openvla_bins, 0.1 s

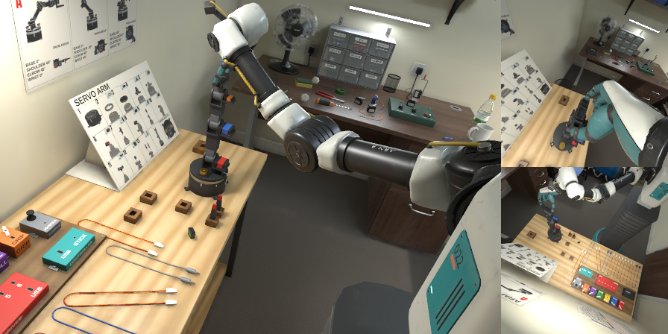R -77 -253 1033, -47 66 58, 31 -50 81, 43, tips 16 7 124, 15 86 125, 6 45 63, -10 43 56, -22 41 51. Base. Camera 758, 17 -82 -55

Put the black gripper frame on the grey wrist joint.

128 128 128 128 128 128 80 128 112 129 127 142 129 128 128 128 128 128 128 128 128 128 128 128 128
